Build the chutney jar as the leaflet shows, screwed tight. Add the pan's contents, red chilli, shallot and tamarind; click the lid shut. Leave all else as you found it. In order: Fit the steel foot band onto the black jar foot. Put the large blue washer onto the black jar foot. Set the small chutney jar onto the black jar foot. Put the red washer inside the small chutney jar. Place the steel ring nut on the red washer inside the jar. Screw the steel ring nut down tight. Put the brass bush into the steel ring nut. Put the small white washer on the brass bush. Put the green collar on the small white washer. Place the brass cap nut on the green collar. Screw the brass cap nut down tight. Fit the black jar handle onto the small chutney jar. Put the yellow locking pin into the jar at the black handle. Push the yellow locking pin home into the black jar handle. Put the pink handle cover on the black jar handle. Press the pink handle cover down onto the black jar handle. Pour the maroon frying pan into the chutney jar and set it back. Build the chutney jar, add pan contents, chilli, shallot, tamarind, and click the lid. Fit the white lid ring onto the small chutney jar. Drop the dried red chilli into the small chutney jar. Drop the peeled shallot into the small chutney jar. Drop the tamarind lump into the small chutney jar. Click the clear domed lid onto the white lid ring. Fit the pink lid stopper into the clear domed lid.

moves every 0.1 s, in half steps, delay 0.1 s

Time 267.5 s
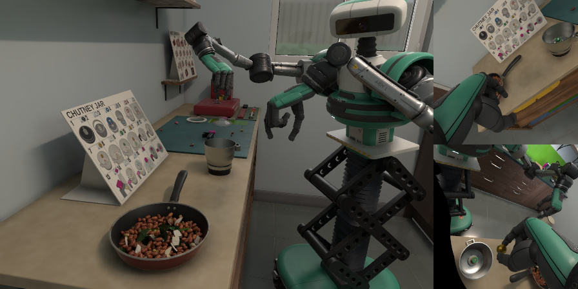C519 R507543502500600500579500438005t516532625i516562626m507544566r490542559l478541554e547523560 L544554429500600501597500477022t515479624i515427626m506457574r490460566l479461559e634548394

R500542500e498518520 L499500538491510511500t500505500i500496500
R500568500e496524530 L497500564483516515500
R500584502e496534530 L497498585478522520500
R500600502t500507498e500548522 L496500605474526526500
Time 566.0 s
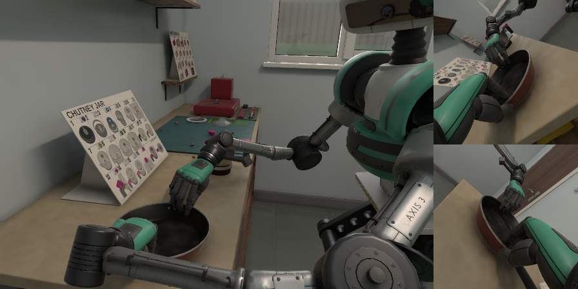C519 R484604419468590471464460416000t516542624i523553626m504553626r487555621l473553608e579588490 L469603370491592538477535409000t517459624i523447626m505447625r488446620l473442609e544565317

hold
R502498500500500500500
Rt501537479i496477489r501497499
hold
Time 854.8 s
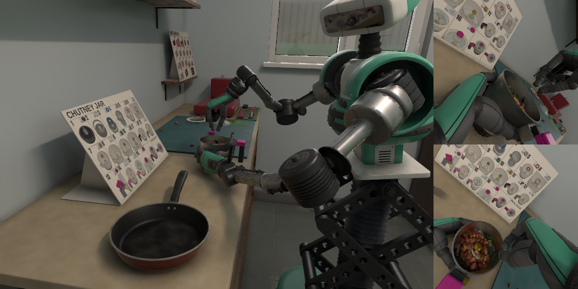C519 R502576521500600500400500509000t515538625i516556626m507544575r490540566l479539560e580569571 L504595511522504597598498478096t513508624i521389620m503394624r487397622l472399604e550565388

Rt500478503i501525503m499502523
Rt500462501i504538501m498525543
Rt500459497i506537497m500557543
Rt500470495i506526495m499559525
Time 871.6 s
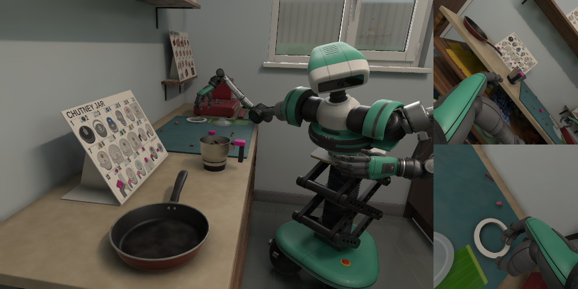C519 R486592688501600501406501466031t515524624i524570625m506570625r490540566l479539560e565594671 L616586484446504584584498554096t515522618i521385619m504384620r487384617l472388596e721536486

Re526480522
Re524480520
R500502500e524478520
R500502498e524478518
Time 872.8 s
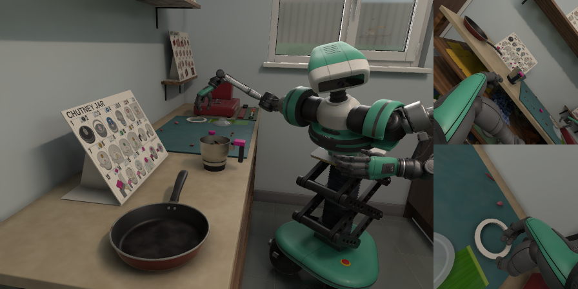C519 R485592688501600501406501466031t515524624i524570625m506570625r490540566l479539560e580579681 L616586484446504584584498554096t515522618i521385619m504384620r487384617l472388596e721536486

Re515468507
Re516468505
R500500500500500500500e516466505
R502500500
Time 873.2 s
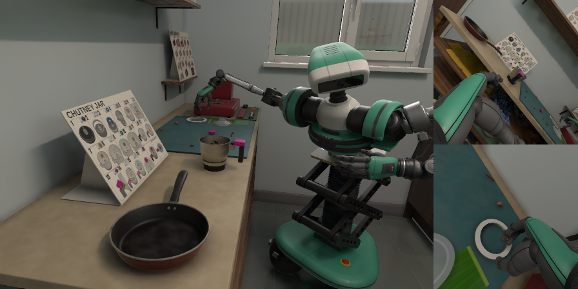C519 R485592688501600501406501466031t515524624i524570625m506570625r490540566l479539560e583572683 L616586484446504584584498554096t515522618i521385619m504384620r487384617l472388596e721536487

hold
hold
hold
hold
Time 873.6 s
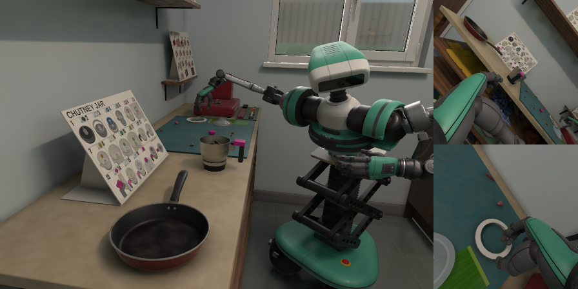C519 R485592688501600501406501466031t515524624i524570625m506570625r490540566l479539560e584569683 L616586484446504584584498554096t515522618i521385619m504384620r487384617l472388596e721536486

hold
hold
hold
hold
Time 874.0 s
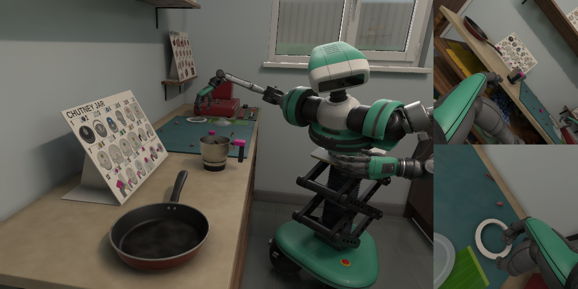C519 R486592688501600501406501466031t515524624i524570625m506570625r490540566l479539560e584569683 L616586484446504584584498554096t515522618i521385619m504384620r487384617l472388596e721536486

hold
hold
hold
hold
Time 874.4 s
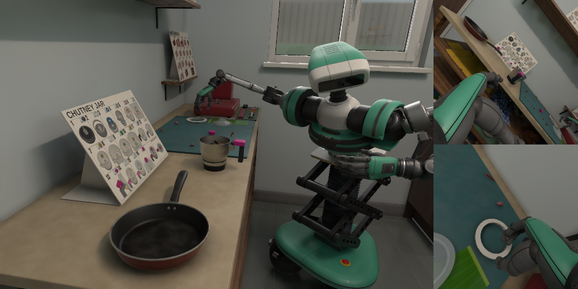C519 R486592688501600501406501466031t515524624i524570625m506570625r490540566l479539560e584569683 L616586484446504584584498554096t515522618i521385619m504384620r487384617l472388596e721536486

hold
hold
hold
hold
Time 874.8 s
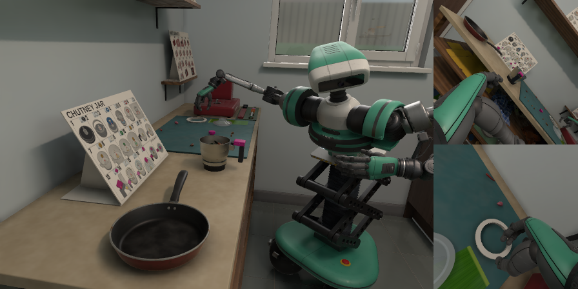C519 R485592688501600501406501466031t515524624i524570625m506570625r490540566l479539560e584569683 L616586484446504584584498554096t515522618i521385619m504384620r487384617l472388596e721536486

hold
hold
hold
hold
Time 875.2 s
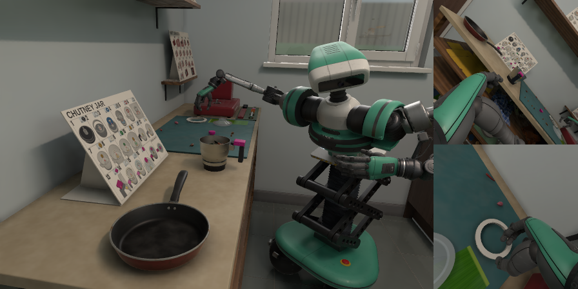C519 R485592688501600501406501466031t515524624i524570625m506570625r490540566l479539560e584569683 L616586484446504584584498554096t515522618i521385619m504384620r487384617l472388596e721536486

hold
hold
hold
hold
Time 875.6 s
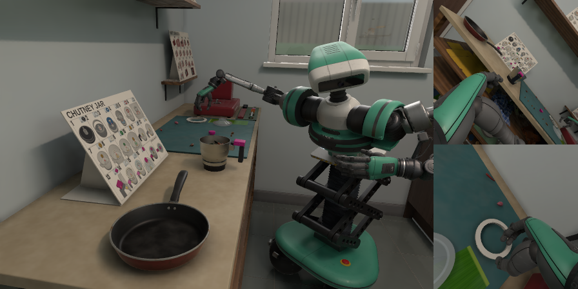C519 R485592688501600501406501466031t515524624i524570625m506570625r490540566l479539560e584569683 L616586484446504584584498554096t515522618i521385619m504384620r487384617l472388596e721536486

hold
hold
hold
hold
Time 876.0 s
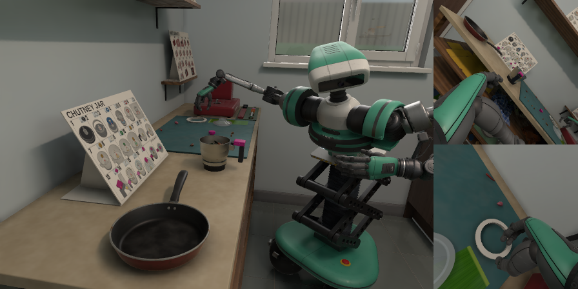C519 R485592688501600501406501466031t515524624i524570625m506570625r490540566l479539560e584569683 L616586484446504584584498554096t515522618i521385619m504384620r487384617l472388596e721536486

hold
hold
hold
hold
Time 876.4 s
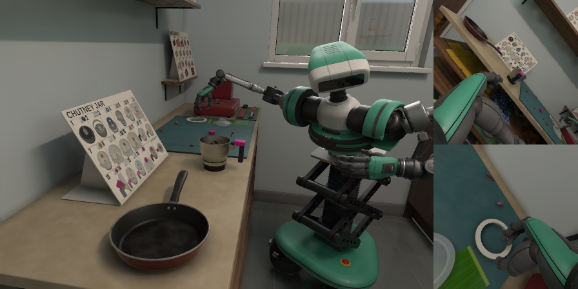C519 R485592688501600501406501466031t515524624i524570625m506570625r490540566l479539560e584569683 L616586484446504584584498554096t515522618i521385619m504384620r487384617l472388596e721536486

hold
hold
hold
hold
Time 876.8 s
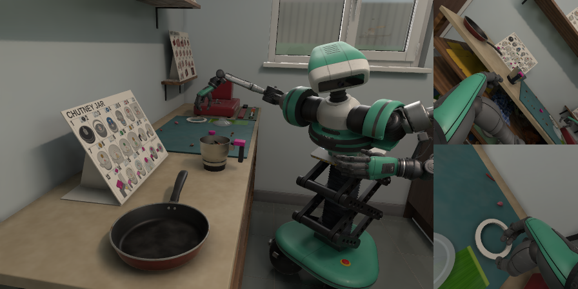C519 R485592688501600501406501466031t515524624i524570625m506570625r490540566l479539560e584569683 L616586484446504584584498554096t515522618i521385619m504384620r487384617l472388596e721536486

hold
hold
hold
hold
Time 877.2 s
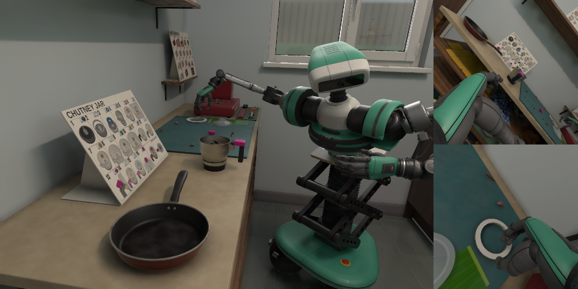C519 R485592688501600501406501466031t515524624i524570625m506570625r490540566l479539560e584569683 L616586484446504584584498554096t515522618i521385619m504384620r487384617l472388596e721536486

hold
hold
hold
hold
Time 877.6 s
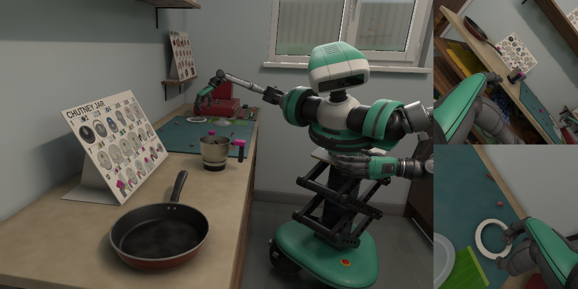C519 R485592688501600501406501466031t515524624i524570625m506570625r490540566l479539560e584569683 L616586484446504584584498554096t515522618i521385619m504384620r487384617l472388596e721536486

hold
hold
hold
hold
